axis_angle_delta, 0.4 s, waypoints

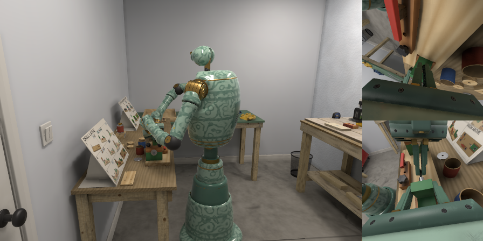R 389 64 84, -34 74 -58, 91 41 0, 49. L 367 117 84, 5 -60 -80, 88 40 -25, 5. Base. Camera -365 1502 619, 35 -90 -24, -93 -36 -1

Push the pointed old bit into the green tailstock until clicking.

right position: -0.1 0.2 0.0; rotation: -0.02 0.51 -0.86 0.6; gripper: 3.9
left position: 0.1 -0.1 0.0; rotation: -0.50 -0.22 0.84 0.5; gripper: 0.0
base: 0.0 0.0 0.0
